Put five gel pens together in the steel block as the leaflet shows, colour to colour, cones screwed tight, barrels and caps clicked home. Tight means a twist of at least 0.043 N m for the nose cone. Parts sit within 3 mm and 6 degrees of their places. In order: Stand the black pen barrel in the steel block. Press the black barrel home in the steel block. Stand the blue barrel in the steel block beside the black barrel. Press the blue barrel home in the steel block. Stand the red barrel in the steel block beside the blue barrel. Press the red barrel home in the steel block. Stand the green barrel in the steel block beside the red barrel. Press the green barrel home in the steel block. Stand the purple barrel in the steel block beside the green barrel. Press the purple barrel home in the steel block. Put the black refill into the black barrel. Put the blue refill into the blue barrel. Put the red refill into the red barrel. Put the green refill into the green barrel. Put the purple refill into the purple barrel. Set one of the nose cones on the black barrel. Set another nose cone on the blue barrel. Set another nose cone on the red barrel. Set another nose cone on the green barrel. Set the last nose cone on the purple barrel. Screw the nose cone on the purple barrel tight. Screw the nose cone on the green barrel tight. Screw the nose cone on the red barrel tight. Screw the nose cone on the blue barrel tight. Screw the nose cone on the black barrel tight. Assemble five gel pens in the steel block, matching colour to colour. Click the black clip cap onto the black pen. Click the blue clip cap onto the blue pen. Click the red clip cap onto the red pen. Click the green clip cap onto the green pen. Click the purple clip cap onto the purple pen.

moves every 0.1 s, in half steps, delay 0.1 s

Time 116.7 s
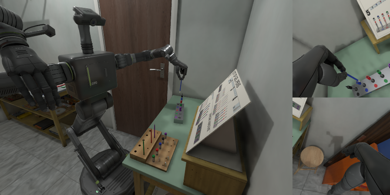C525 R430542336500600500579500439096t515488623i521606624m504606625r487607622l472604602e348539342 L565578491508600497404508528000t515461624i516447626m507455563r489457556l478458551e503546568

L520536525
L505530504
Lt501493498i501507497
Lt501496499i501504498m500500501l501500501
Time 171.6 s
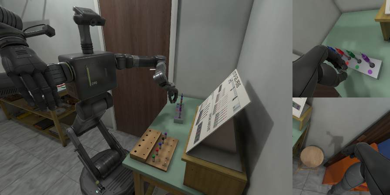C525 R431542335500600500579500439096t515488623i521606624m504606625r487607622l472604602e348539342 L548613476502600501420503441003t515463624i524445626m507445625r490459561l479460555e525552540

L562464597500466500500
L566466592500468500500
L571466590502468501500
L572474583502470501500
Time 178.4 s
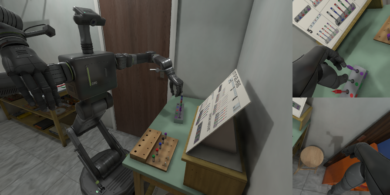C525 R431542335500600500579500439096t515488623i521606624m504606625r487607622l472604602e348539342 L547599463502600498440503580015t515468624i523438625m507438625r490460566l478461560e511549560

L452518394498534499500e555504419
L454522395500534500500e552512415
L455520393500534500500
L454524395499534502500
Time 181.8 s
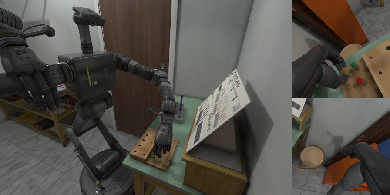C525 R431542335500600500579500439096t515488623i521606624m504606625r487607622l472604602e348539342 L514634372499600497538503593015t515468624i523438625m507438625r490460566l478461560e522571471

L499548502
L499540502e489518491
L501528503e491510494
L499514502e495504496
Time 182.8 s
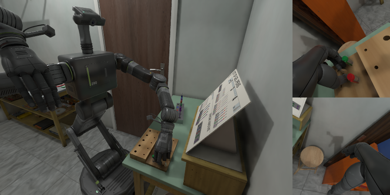C525 R431542335500600500579500439096t515488623i521606624m504606625r487607622l472604602e348539342 L514644372499600497538503593015t515468624i523438625m507438625r490460566l478461560e518577469

Lt500495500i500504500m500505500
Lt500494500i500504500m500505500
Lt500494499i500504500m500505500
Lt500493499i500504500m500505500
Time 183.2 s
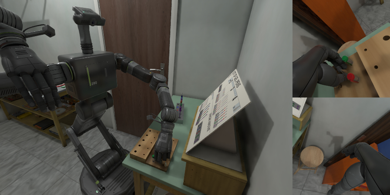C525 R431542335500600500579500439096t515488623i521606624m504606625r487607622l472604602e348539342 L514644372499600497538503593005t515465625i524443625m507445626r490460566l478461560e519577469

Lt500496499i500501500m500501500
Lt501493498i500502499m499502499r500500498l501499499
Lr500500497l501499498
Lt501492498i499503499m500503499l501500497
L499494502r500500497l500500497
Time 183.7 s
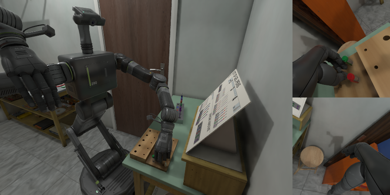C525 R431542335500600500579500439096t515488623i521606624m504606625r487607622l472604602e348539342 L514644372499600497538503593003t515463625i524444625m506447625r490460564l479460558e519577469

L499480502
L505462513500490500500
L514448534500470500500t500495499r500499498l500499499
L527444561500452500500e547458580
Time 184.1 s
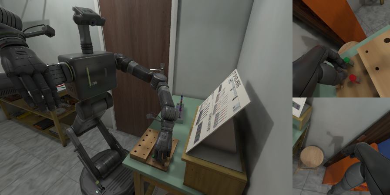C525 R431542335500600501579500439096t515488623i521606624m504606625r487607622l472604602e348539342 L514641372499600497536503593002t515462625i524443626m507447626r490460562l478461556e520575470

L533442583499438502500e545466601
L539448594499432502500e535478605
L542450597499430502500
L544454598500430500500
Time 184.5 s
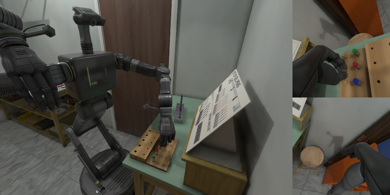C525 R431542335500600500579500439096t515488623i521606624m504606625r487607622l472604602e348539342 L520630387500600497498503600002t515463625i524443626m507447626r490459560l478460555e529568489

L543458600500430500500
L543462600502430501500
L545464601502430501500
L546464603502430501500e499484566
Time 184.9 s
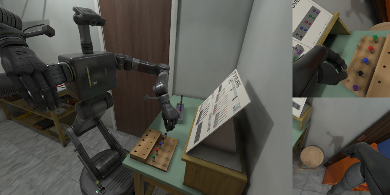C525 R431542335500600501579500439096t515488623i521606624m504606625r487607622l472604602e348539342 L530621409502600497447504585002t515463625i524443626m507447626r490459560l478460555e530566511

L546464603502430501500e497480559
L546466603502430501500e495480554
L546470603502430501500e493484549
L546470603502430501500e493484545
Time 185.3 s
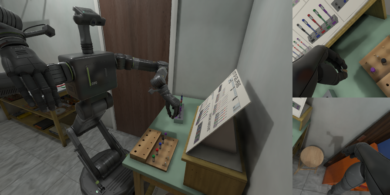C525 R431542335500600500579500439096t515488623i521606624m504606625r487607622l472604602e348539342 L538614427503600497417504556002t515463625i524443626m507447626r490459560l478460555e530563520

L546472603501430503500e492484542
L546472603501430503500e492478540
L546474603504430502500e493476538
L546474603504430502500e492480531
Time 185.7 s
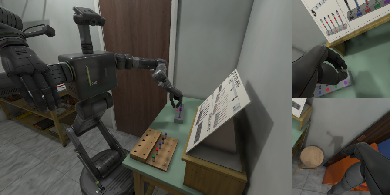C525 R431542335500600500579500439096t515488623i521606624m504606625r487607622l472604602e348539342 L547609447503600498401504511002t515463625i524443626m507447626r490459560l478460555e528560530

L546476605503430503500e489484532
L548478606501430503500t500494498i499505498
L548478606502430501500
L548482606502430501500
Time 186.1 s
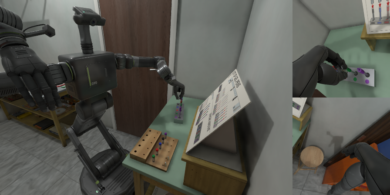C525 R431542335500600500579500439096t515488623i521606624m504606625r487607622l472604602e348539342 L556604468503600500407503464002t515463625i524444626m507447626r490459560l478460555e525556538

L548486604501430503500i499503499
L544496598501434503500
L539510585502440501500
L525522560502456501500
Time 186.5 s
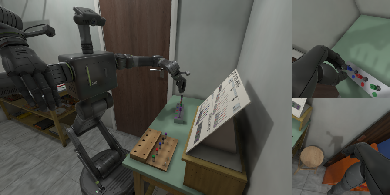C525 R431542335500600500579500439096t515488623i521606624m504606625r487607622l472604602e348539342 L565601488502600501434502425002t515463625i524444625m507447626r490459560l478460555e522555543

L514532529
L503528508e501500498
hold
L499500497501500498500
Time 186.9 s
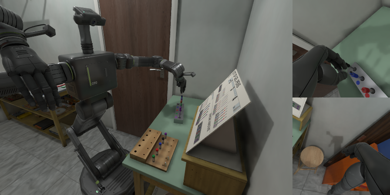C525 R431542335500600500579500439096t515488623i521606624m504606625r487607622l472604602e348539342 L568607496501600502449502414002t515463625i523444625m507447626r490459560l478460555e522556544

L498498499
hold
hold
hold
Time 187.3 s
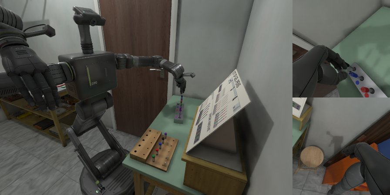C525 R431542335500600500579500439096t515488623i521606624m504606625r487607622l472604602e348539342 L568607496502600503449503414002t515463625i523444625m507447626r490459560l478460555e522556544

hold
hold
L501500498
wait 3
L500506500t501492498i499506498m499503498l501500499
L501512498r500499498
L500520500l500500498
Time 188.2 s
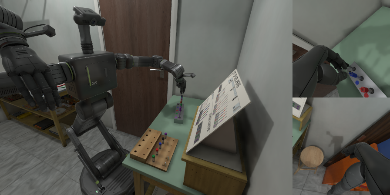C525 R431542335500600500579500439096t515488623i521606624m504606625r487607622l472604602e348539342 L569608496502600503449503414002t515462625i524444625m506448625r490459560l479460554e522556544

L500524500t501491497r500499498l500499498
L500524500
L500522500r500500499
L500518500
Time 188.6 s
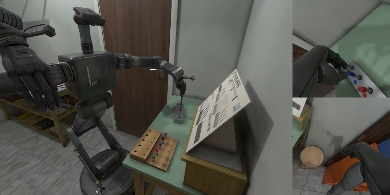C525 R431542335500600500579500439096t515488623i521606624m504606625r487607622l472604602e348539342 L569612496502600503449503414001t515462625i524444625m506448625r490458558l478459552e522557544

L500516500500506500500
L500508500500540500500
L499504502500580500500
L498500504500604500500
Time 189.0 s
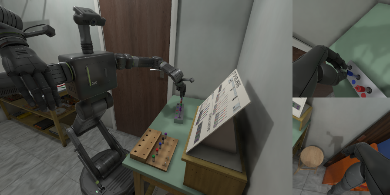C525 R431542335500600500579500439096t515488623i521606624m504606625r487607622l472604602e348539342 L569615496502600502441503419001t514462625i524444625m506448625r490458558l478459552e521558545

L498500504500610500500
L499500502500610500500
L499500502498608499500
L500500500498602499500
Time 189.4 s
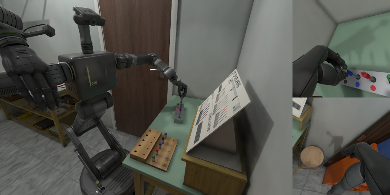C525 R430542335500600500579500439096t515488623i521606624m504606625r487607622l472604602e348539342 L569616496503600501402503478001t515462625i524444625m506448625r490458558l478459552e510552561

L500500500500596500500
L502498501498572499500
L504498502498536499500
hold
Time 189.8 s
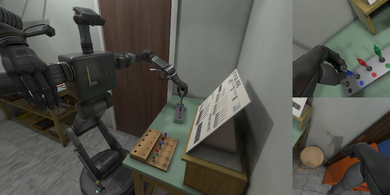C525 R430542336500600500579500439096t515488623i521606624m504606625r487607622l472604602e348539342 L569616496503600499409503540001t515462625i524444625m506448625r490458558l478459552e502546569

hold
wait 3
L501500498t500493498i498507498
hold
hold
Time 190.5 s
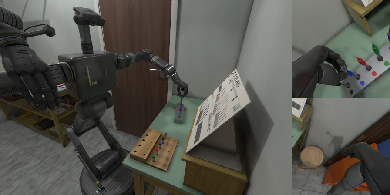C525 R430542335500600500579500439096t515488623i521606624m504606625r487607622l472604602e348539342 L569615496503600499410503544001t514462625i523444626m506448625r490458558l478459552e501546569

Li499506498m500502500
Lt500496499i500503499m500501500
Lt501500500i500499500m500500499
Lt500501500m500499499
Lt500502500i499498500m500498500
L501500498t500502500i500498500m500497500
Lt500503500i500497500m500496500
Lt500505499i500495499m500491500r500500502l500501502
Li500497500r500500504l500500503
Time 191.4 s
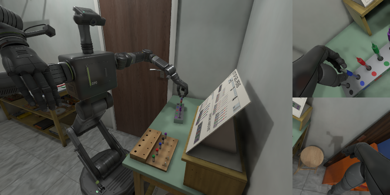C525 R431542335500600500579500439096t515488623i521606624m504606625r487607622l472604602e348539342 L569616496503600499410503544011t515467625i523439626m506442625r490458558l478459553e501546569

Lt500502500i500498500m500496501r500501503l500502505
Lr500501502l500500503
L500492500r500500502l500500502
L500482500m501500500r500500502l500500502
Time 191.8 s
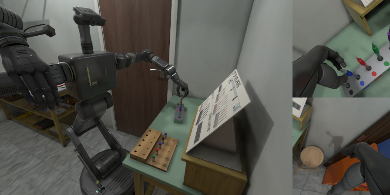C525 R431542335500600500579500439096t515488623i521606624m504606625r487607622l472604602e348539342 L569616496503600499410503544016t514469625i523438626m506438625r490459562l478460557e501546569

L500466500r500500502
L501454498r500500502
L495444491500492500500
L487438479500480500500r500500502l501501501
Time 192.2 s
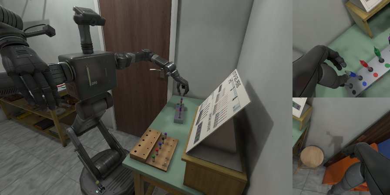C525 R431542336500600500579500439096t515488623i521606624m504606625r487607622l472604602e348539342 L569607496503600499410503543016t515469625i523438626m507438625r490459564l478460559e500545570

L471444456500470500500r500501501
L453458429499464502500r500501501
L444478410500460500500
L442496403502458501500e580532420
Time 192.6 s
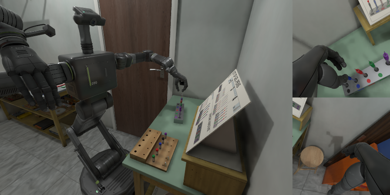C525 R430542336500600500579500439096t515488623i521606624m504606625r487607622l472604602e348539342 L562599486503600498403503524016t515469625i523438626m507438625r490460566l479461560e504547567

L443508401502458501500e585536397
L445514402502460501500e582536384
L448522401500460500500e573542368
L449526402500460500500e563542357
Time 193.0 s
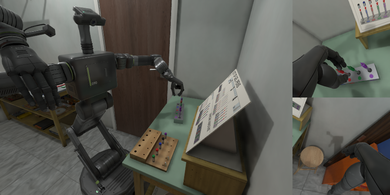C525 R431542335500600500579500439096t515488623i521606624m504606625r487607622l472604602e348539342 L550601465503600500400503492016t515469625i523438626m507438625r490460566l479461560e523556542

L452528400500458500500e550538350
L454530401502458501500e538520345
L458530401502458501500e525502348
L461532400500458500500e513482347
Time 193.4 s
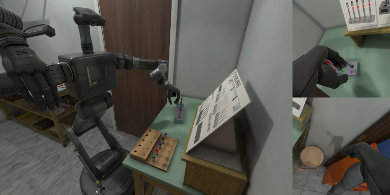C525 R431542335500600500579500439096t515488623i521606624m504606625r487607622l472604602e348539342 L542607447503600501405503468016t515469625i523438626m507438625r490460566l479461560e530561520

L465534401500460500500e500474353
L467534400500460500500e487480358
L468536403500460500500e474492364
L469538401497458501500e461492367
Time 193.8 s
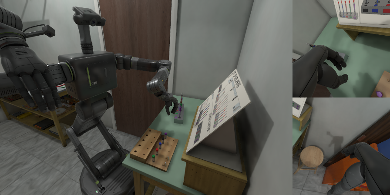C525 R431542335500600500579500439096t515488623i521606624m504606625r487607622l472604602e348539342 L535614427503600502418504442016t515469625i523438626m507438625r490460566l479461560e531557490

L471540402497458501500e450502374
L475540403498460499500e438516377
L477544413500462500500
L483544424498466499500
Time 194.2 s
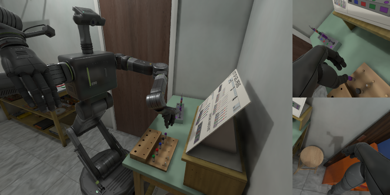C525 R431542335500600500579500439096t515488623i521606624m504606625r487607622l472604602e348540342 L529623405502600503440504420016t515469625i523438626m507438625r490460566l479461560e518560459

L490542451498476499500
L496540479498488499500
L500528500
hold
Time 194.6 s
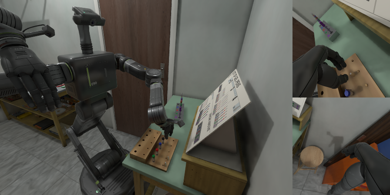C525 R431542335500600500579500439096t515488623i521606624m504606625r487607622l472604602e349539342 L527631398501600503450503413016t515469625i523438626m507438625r490460566l479461560e510565450

hold
hold
hold
hold
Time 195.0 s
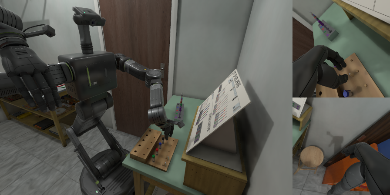C525 R431542335500600500579500439096t515488623i521606624m504606625r487607622l472604602e349539342 L528632398502600503450503414016t515469625i523438626m507438625r490460566l479461560e510565450

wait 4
L498498504
hold
hold
L500498504
